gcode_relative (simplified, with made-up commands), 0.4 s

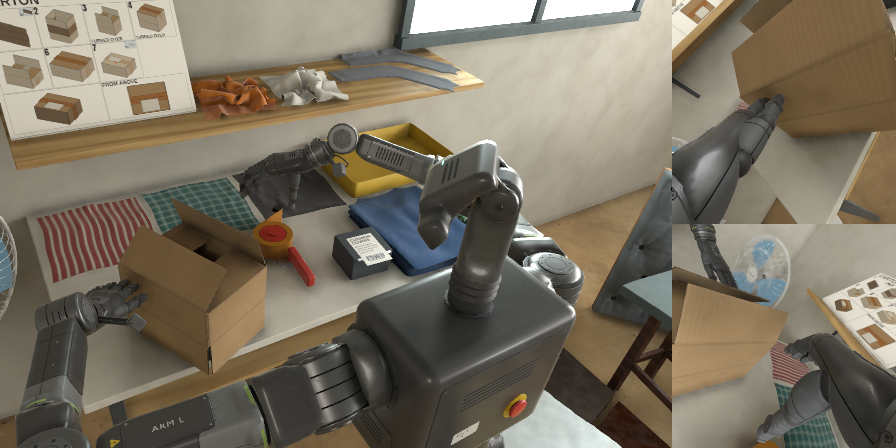R 603 16 1058, 12 32 -94, 34 88 34, 96, tips 15 -12 123, 21 106 124, 4 106 125, -12 107 122, -28 104 102. L 462 404 934, 12 -9 -99, -84 52 -15, 31, tips 55 -104 74, 27 -144 96, 4 -156 100, -18 -145 98, -40 -123 85. Base. Camera -358 508 1805, 65 -47 -60, -52 -85 10

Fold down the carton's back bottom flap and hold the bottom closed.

T1 G91 G1 X1.0 Y-2.4 Z2.4 A0.0 B0.0 C0.0 S95.9
T2 G91 G1 X3.1 Y-6.6 Z-9.4 A0.3 B0.2 C0.8 S30.9
